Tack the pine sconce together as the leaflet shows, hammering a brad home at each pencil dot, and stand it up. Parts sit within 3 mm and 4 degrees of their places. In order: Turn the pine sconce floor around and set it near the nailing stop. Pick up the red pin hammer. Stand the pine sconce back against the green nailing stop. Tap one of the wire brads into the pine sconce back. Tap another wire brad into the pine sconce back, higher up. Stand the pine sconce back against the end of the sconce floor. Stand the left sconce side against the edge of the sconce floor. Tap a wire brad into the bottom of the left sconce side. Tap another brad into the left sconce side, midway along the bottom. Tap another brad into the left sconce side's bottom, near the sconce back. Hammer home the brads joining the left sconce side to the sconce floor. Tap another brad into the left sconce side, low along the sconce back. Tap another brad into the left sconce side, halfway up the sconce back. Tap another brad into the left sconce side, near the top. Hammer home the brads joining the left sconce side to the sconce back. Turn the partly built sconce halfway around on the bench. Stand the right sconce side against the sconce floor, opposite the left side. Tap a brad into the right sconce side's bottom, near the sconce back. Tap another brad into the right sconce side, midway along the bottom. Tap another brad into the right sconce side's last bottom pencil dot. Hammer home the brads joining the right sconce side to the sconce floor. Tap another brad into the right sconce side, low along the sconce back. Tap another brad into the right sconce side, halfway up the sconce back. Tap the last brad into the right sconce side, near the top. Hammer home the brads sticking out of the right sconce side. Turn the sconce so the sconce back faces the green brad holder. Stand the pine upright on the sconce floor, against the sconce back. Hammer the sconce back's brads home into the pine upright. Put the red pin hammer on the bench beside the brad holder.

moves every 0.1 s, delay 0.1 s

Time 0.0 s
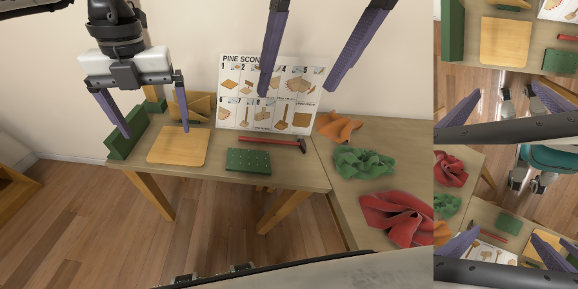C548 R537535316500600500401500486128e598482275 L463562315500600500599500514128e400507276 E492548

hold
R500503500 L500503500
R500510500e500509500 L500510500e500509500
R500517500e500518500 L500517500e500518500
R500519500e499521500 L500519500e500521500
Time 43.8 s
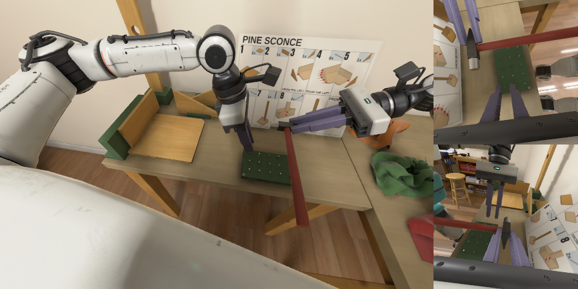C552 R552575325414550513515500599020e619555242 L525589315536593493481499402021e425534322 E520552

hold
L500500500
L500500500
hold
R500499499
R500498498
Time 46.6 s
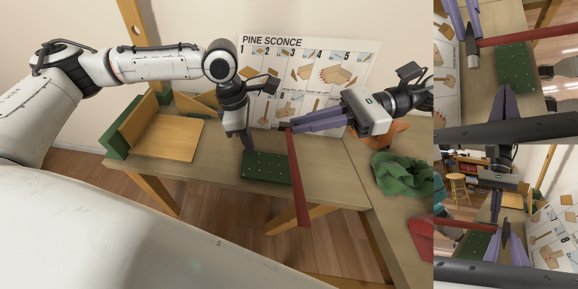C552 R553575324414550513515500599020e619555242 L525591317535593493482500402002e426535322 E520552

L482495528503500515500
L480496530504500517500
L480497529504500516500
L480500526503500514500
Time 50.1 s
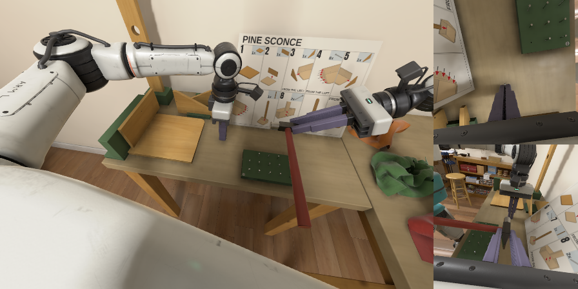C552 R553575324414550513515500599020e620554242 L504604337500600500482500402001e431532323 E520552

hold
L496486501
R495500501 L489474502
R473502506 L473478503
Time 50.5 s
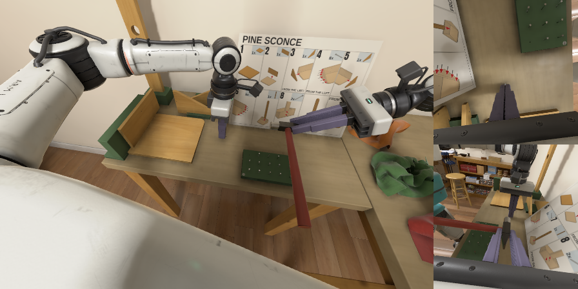C552 R553575324414550513515500599020e619554242 L503600338500600500482500402001e430531323 E520552

R450505512 L457489505500500501500
R439507515 L445496506e453497486
R438506515 L441498506e452497482
R439506515 L439499505500500501500
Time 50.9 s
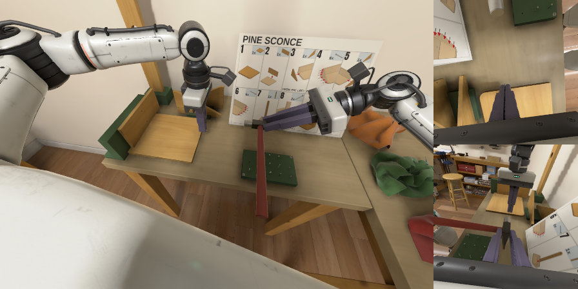C552 R531578330414550513515500599020e614557249 L483595340500600501482501402001e414528319 E520552

R439506515499499500500 L439499506500500502500
R439506515 L439500506
R440506516 L439500506500499502500
R440506516 L438499506
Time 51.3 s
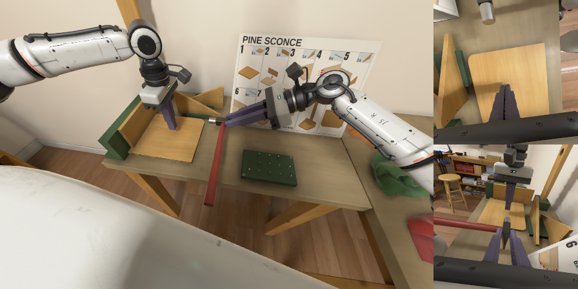C552 R504581336414550512514501599020e601558262 L456595343499600501482501402001e393530308 E520552

R440506515500500501500 L443499505
R444511514 L466500503
R451517512 L489500501
R459524509 L500500501500500502500
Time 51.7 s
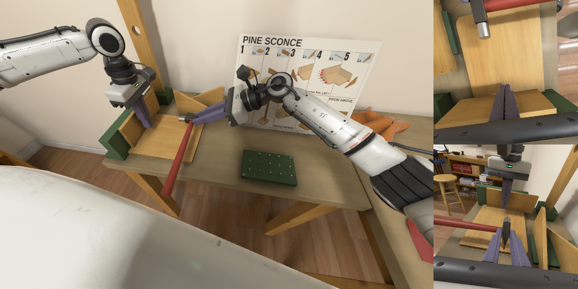C552 R478585343414550512513500599020e582559273 L437595344498600501482500402001e381532296 E520552

R466527507
R480518504
R495506501499500500500
hold
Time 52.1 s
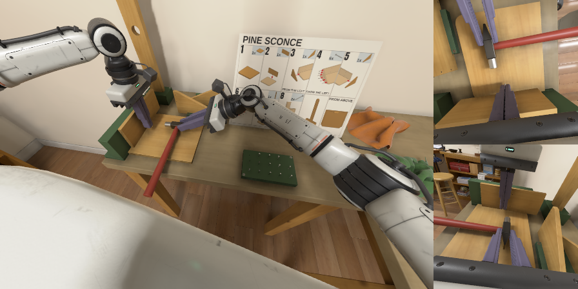C552 R466594345414550512514500599020e568562276 L437595344496600501482500402001e381532296 E520552

hold
hold
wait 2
R500499501
hold
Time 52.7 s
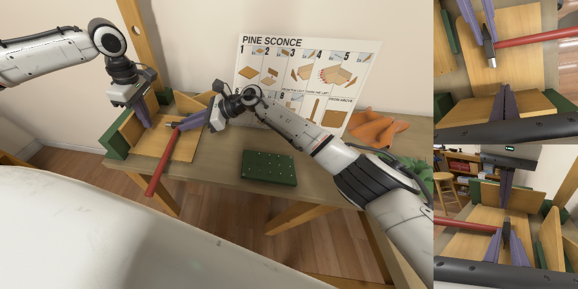C552 R466594345414550512513500599020e568562276 L437595345496600501482500402001e381532296 E520552

R500499500
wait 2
R492500501 L499501510
R483500503 L498503519
R479500504 L497503516e505496505
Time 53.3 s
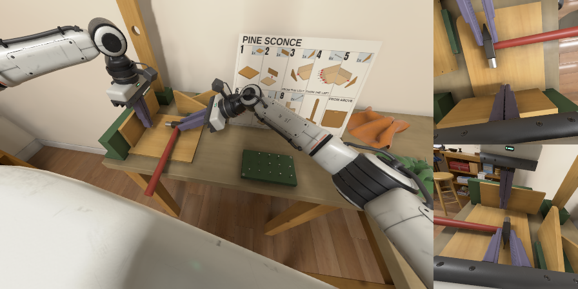C552 R465594346414550512513500599020e567562277 L437595346496600501482500402001e382532297 E520552

R482500504 L496502509
R486502502500500502500 L495500505
R490504501500500503500 L495500502
R495504500
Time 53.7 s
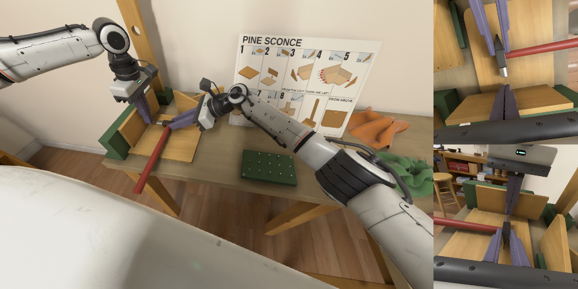C552 R457595347414549512513500599020e558561278 L435596351497600500482500402001e384531299 E520552

hold
hold
R500499500
hold
R499499500
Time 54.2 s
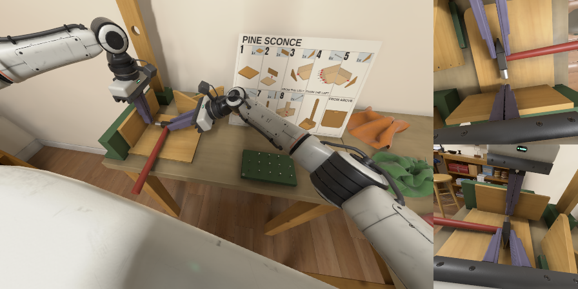C552 R456596348413548512513500599020e557562278 L435596351497600501482500402001e383531298 E520552

R496499501499500501500
R493499501
R490499501499500501500
R488499501500500502500e490496502
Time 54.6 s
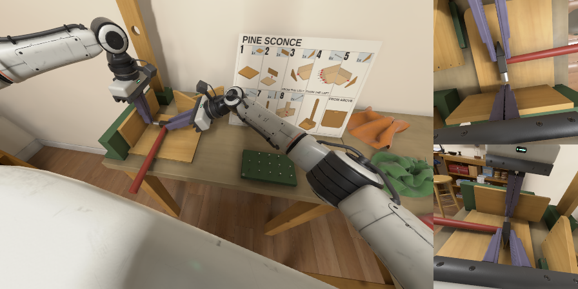C552 R454596348413548512513500599020e555562278 L435596351497600501482500402001e383531298 E520552

R492499500
hold
hold
R500498498
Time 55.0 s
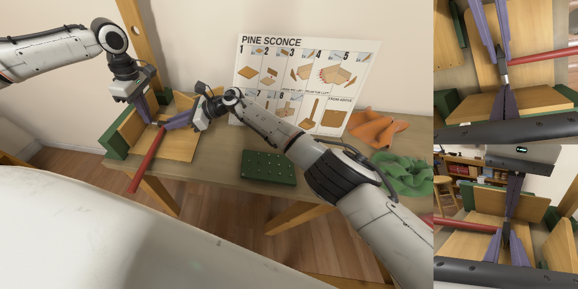C552 R452596348412547511513500599020e553561278 L435596351497600501482500402001e383531298 E520552

R508498497499500500500 L498500500
R515499496 L502500500
R517499497499499500500 L506500499
R510499498 L506500498
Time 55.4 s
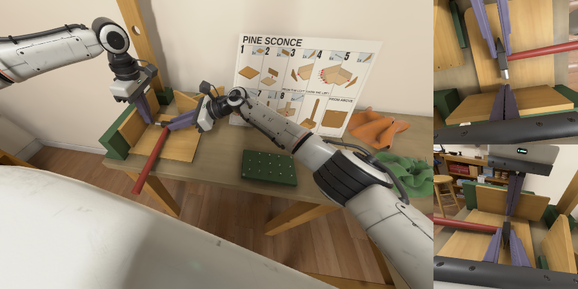C552 R457596347413547511513500599020e558561278 L436596351497600501483500402001e383531299 E520552

R504499499
hold
hold
hold
hold
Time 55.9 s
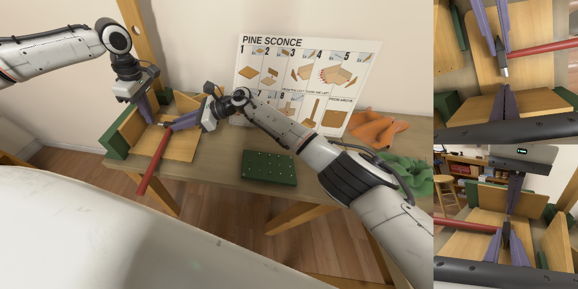C552 R459596347413547511512500599020e561561278 L437596351496600501482500402001e384531299 E520552

R501499500 L502500501 B500500501
R503499501 L504500502500501500500 B500500504
R505499501499501500500 L505500502 B500500509
R506499501499502500500 L505500502500501500500 B500500513
R507499501 L507500503500502499500 B500500516
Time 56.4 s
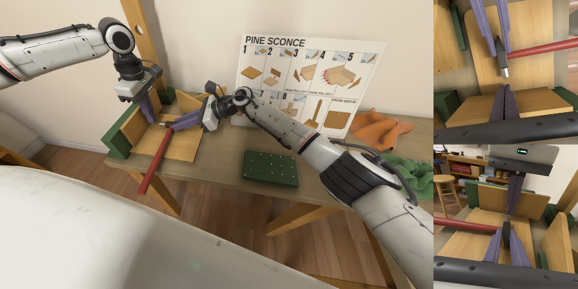C552 R460596347413548512513500599020e562561277 L439596352496600501481500402001e386531301 E520552

R510500502499502501500 L510500504500502499500 B500500518
R512500503499503501500 L512500504500502500500 B500500519
R514500503500503501500 L511500504500502501500 B500500520
R514499502500503500500 L509500505500503501500 B500500519
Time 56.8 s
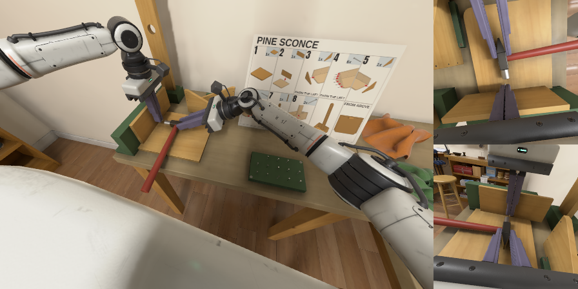C552 R465596348413547515517500599020e566562276 L445595353498600501477501403001e389531304 E520552

R514499502499503500500 L508501505500502502500 B500500516
R513499502499502500500 L506501505500502502500 B500500512
R512499502499502501500 L505501504 B500500507
R510499501499502501500 L505501504500501501500
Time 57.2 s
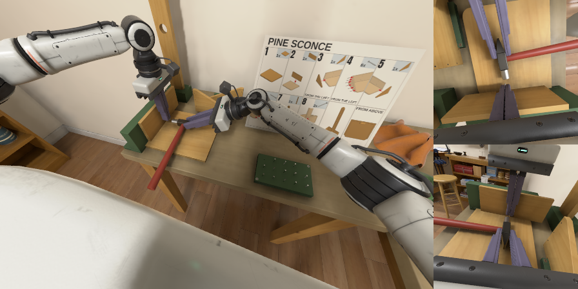C552 R471596349414548519521500598020e572562275 L451595355498600501472500404001e393530308 E520552

R509500501499502501500 L506501504500502501500
R506500501 L507500503
R504499500499501500500 L505499501
hold
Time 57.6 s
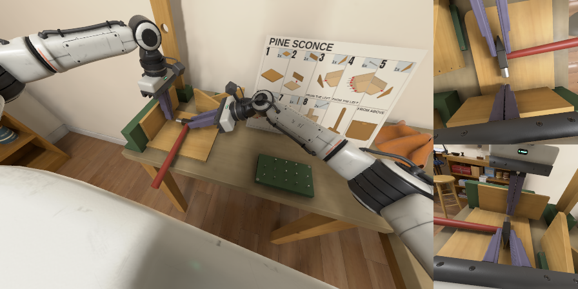C552 R475596350414547521523500597020e575563274 L454596357497600501471500404001e396530310 E520552

R501499500
hold
hold
R499499499
hold
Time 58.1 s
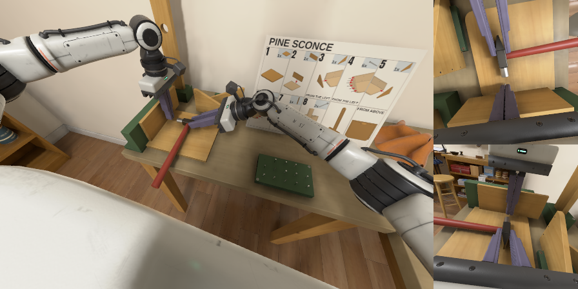C552 R475596350415548521524500597020e576563274 L454596357497600501471500404001e397530310 E520552

R503499499 L500499498
R514497496499502499500 L497497486
R522495493499505498500 L494495476
R516496494 L496496482
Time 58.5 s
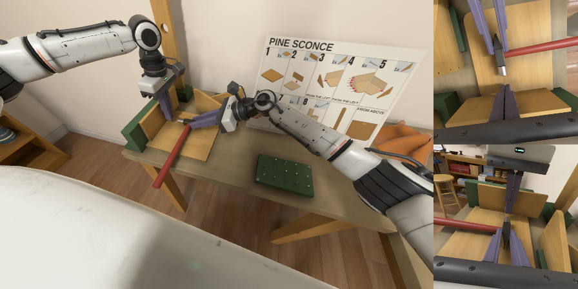C552 R478595349416549522525500597020e579562273 L454595354497600501471500404001e395530309 E520552

R505499497
hold
R500500500
R499499500 L500501501
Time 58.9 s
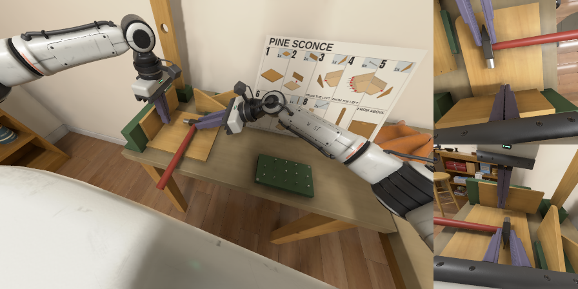C552 R482595348417550525528500596020e584561272 L453594350497600501471500404001e392530307 E520552

R493499502 L501503510
R485499505 L501504518
R481499506 L500503517
R482500506 L498502511
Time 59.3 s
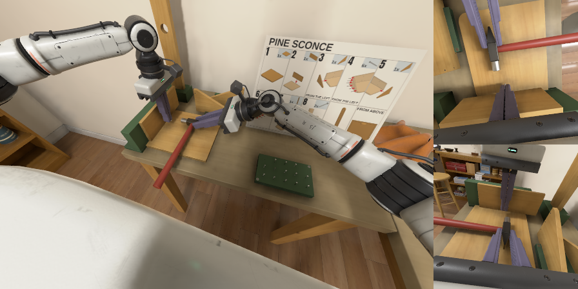C552 R478594349417550524528500596020e581561273 L453595354497600501471500404001e395531309 E520552

R486502504499501502500 L496501505
R491504502 L495500502
R496503501500500502500 L497500501
hold
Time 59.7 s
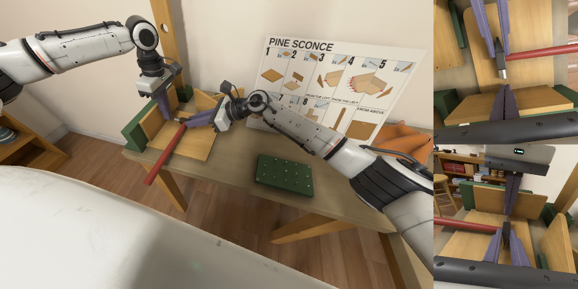C552 R472596351416549525529500596020e575562275 L452596357497600501471500404001e395531309 E520552

R499499500 L497500501
hold
hold
hold
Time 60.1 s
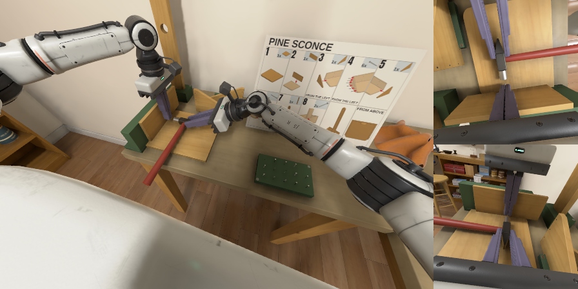C552 R471596351416548525529500596020e574562275 L452596357498600501470500404001e395531309 E520552

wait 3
R495500501
R491500502
R489499501499500501500
R489499502500500502500
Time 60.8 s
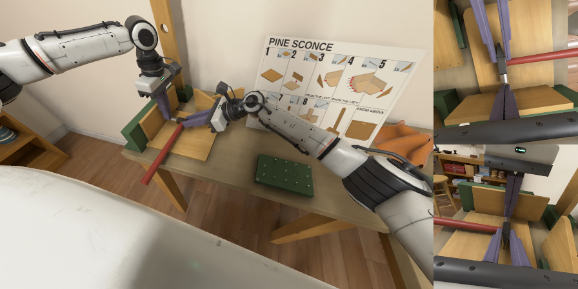C552 R469596352416548525528500596020e572562275 L452596357498600501470500404001e395531309 E520552

R485498502500500503500
R481497503
R481497502
L497500501
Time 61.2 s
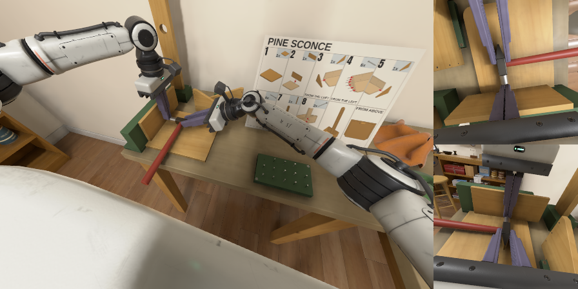C552 R467596353416548525528500596020e569562276 L451596357497600501471500404001e394531309 E520552

R487496499
R491496498500500502500
R493496498 L497500501
L497500501
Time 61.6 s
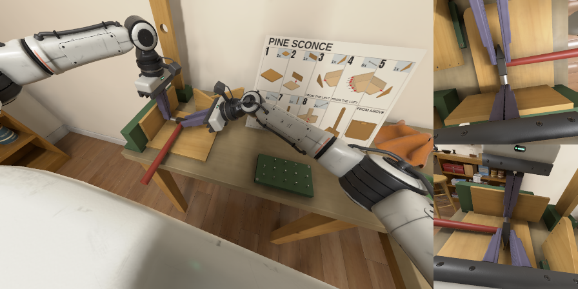C552 R468596352416548525529500596020e570562276 L452596357498600501471500404001e394531309 E520552

R492497499
hold
L499500500500500500500
hold
hold
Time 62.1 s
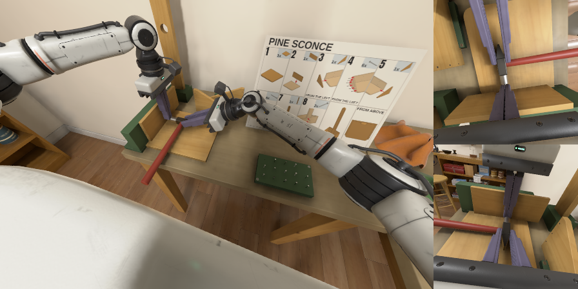C552 R468596352416548525529500596020e570562276 L452596357498600501471500404001e395531309 E520552

hold
L499500500500500500533
hold
hold
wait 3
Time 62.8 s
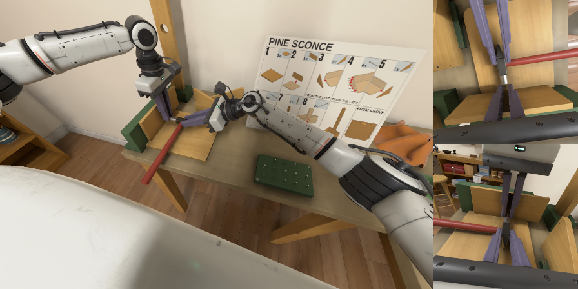C552 R468596352416548525529500596020e570562276 L452596357498600501471500404024e395531309 E520552

hold
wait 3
L498501500500500501500
hold
hold
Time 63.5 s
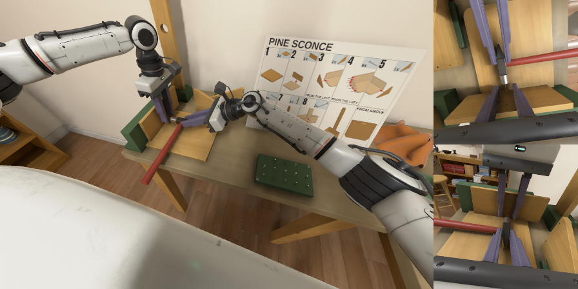C552 R468596352416548525529500596020e571562276 L452596357497600501471500404034e395531309 E520552

R493497499
R494497499
R495498499499500501500 L503501499
L508502498
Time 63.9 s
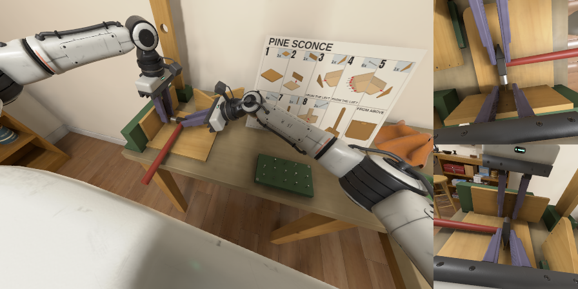C552 R468596352416548525529500596020e571562276 L452596357497600501471500404034e395531309 E520552

R494498499 L513502497
L513502496
L512503497
L509503498
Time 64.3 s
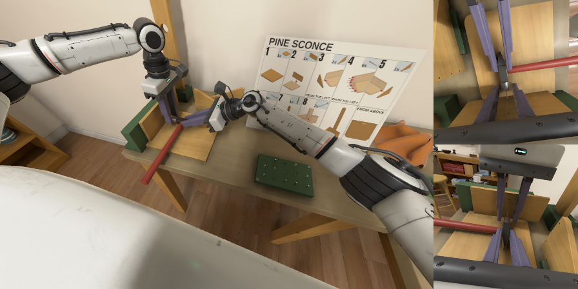C552 R468596352416548525529500596020e571562276 L456597356497600501471500404034e398531311 E520552

L505502499
hold
hold
L499500500500500500466
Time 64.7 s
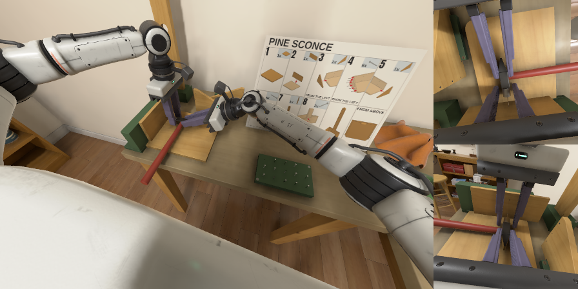C552 R468596352416549525529500596020e571562276 L459598355497600501471500404034e399532312 E520552

hold
hold
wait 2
L500500500
hold
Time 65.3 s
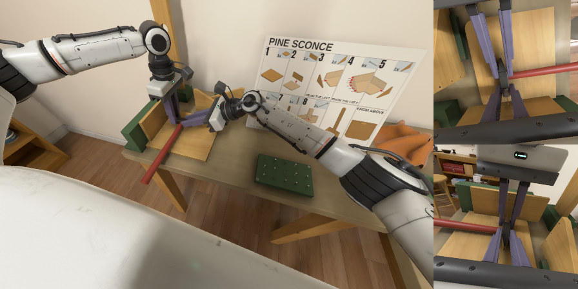C552 R468596352416548525529500596020e571562276 L459598355496600501471499404020e399532312 E520552

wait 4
L501500500
hold
hold
R493498498 L500500500
R491497499500499502500
R489497499500499503500 L499500500
R488497499
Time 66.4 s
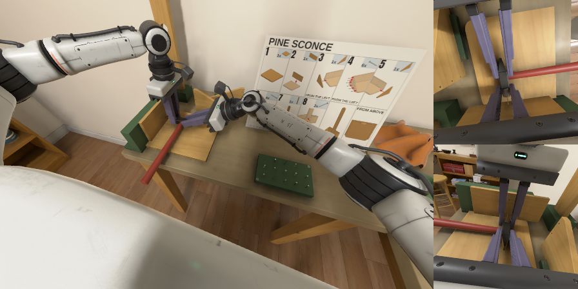C552 R468596352416548525529500596020e571562276 L459598355496600501471500404020e399532312 E520552

L499500500
R488497499
R487497499 L498500500
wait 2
R485497499
R482497499 L498500499
